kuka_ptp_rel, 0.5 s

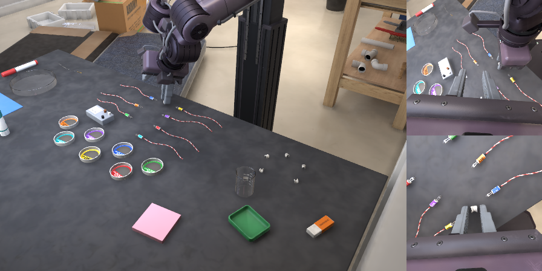R joints 29 2 -60 63 -41 -68 -59, 446 49 21, 19 -6 -98, -40 -91 -3, 21. L joints 58 34 -79 59 -60 29 -14, 529 103 148, -11 -73 -67, -85 42 -32, 30. Torso joints 894. Camera 1056 816 627, -56 -55 -61, -70 72 -1

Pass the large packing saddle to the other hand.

R: PTP_REL {A1 0.35, A2 -0.32, A3 -0.47, A4 -1.13, A5 0.61, A6 0.67, A7 -0.35}
R: GRIP(15.8)
